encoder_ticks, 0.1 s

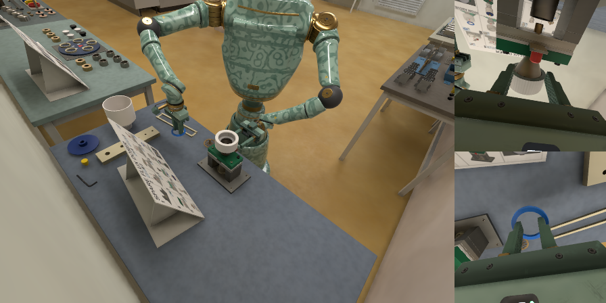R joints 88 48 -109 95 103 -77 101, 475 -275 123, 1 0 -100, -50 -86 0, 28. L joints 65 20 -124 93 101 84 105, 485 -2 143, 86 -50 0, 50 86 0, 56. Torso joints 366. Base. Camera 1162 80 792, -68 -12 -73, -25 97 7
3046,2592,805,3125,3224,1173,3202,28,2792,2272,635,3112,3201,3009,3239,56,366,0,0,2048

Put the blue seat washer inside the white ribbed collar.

3104,2531,816,3131,3296,1105,3274,35,2793,2272,635,3112,3202,3009,3239,56,366,0,0,2048
